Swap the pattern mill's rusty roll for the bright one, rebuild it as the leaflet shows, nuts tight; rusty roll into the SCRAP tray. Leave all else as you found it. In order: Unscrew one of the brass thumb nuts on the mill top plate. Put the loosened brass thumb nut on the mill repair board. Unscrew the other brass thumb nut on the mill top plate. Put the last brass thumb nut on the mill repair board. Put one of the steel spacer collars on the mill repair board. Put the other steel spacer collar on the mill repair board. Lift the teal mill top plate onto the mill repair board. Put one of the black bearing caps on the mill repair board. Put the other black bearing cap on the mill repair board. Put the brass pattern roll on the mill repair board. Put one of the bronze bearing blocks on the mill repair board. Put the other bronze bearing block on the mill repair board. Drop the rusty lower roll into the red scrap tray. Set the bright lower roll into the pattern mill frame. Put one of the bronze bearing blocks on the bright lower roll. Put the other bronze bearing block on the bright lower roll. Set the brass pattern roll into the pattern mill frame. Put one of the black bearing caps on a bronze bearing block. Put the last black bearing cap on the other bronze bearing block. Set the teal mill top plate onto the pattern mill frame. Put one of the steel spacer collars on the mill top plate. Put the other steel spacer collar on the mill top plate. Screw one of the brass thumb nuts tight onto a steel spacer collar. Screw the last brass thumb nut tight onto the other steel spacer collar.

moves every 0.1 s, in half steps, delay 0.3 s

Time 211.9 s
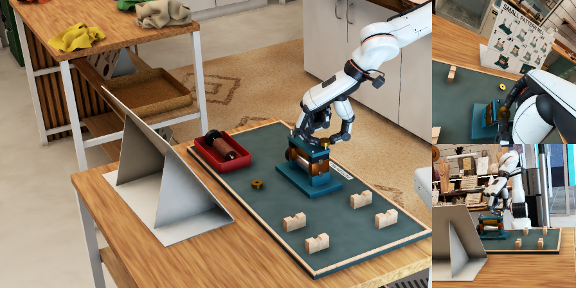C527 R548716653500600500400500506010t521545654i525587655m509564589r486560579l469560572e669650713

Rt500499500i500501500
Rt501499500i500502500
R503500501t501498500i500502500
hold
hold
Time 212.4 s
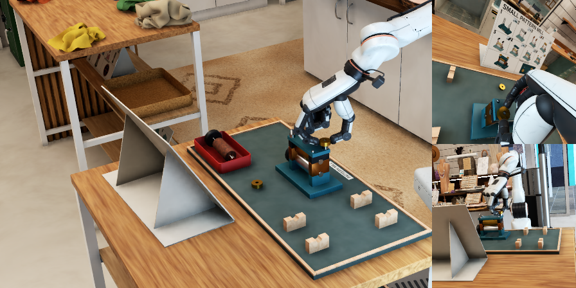C527 R548716653500600500400500507013t520543654i525589656m509564589r486560579l469560572e669650713

Rm500500501r500500501l500500501
R497494504t501497500i499503500m500499507r500496504l500499502
R487470505500494500500t502496500i499505500m500497510r500497509l501497507
R468456508500488500500m500498511r500499506l502496507
R436466511500482500500t502498501m499500508r500500504l501498507
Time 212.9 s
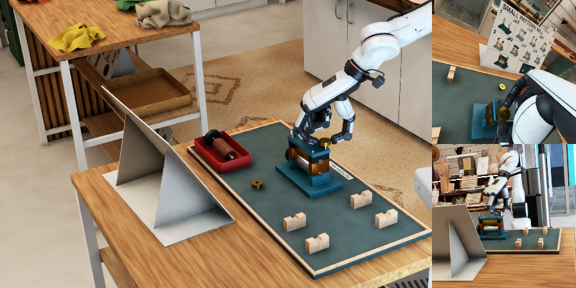C527 R548716653500600500400500507015t521541654i525591656m509564590r486560580l468560572e668650713

R407484512500478500500m499501505r500500503l500501504
R396496513498478501500m500500503l500501504
R396502516497478504500m500500502r500500503
R397512515497478504500r500500503
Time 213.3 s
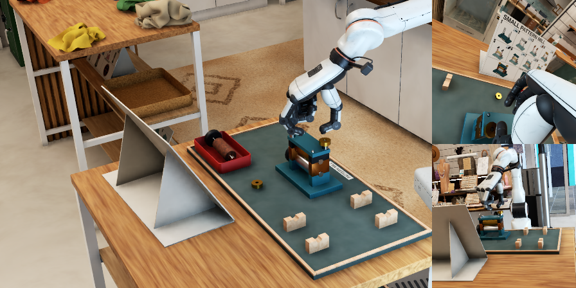C527 R538709654501600501400501496021t523537655i524596656m509562603r486557588l469556581e664650709

R408528514499478503500r500500503l501499501
R430560512500478504500
R453586509498478505500
R471600506497480504500r500500501
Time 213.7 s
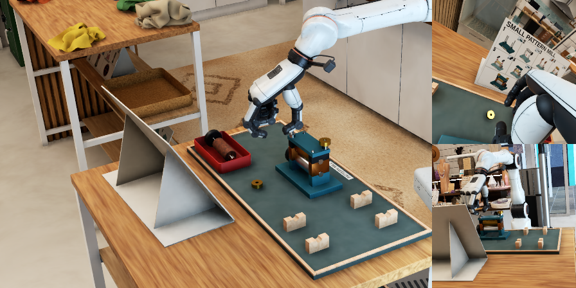C527 R515710657502600500402502479021t524537655i524596656m509562605r486557592l469556584e645651702

R485602506497480504500
R495586503497484504500
R501562502497490504500
R504532503
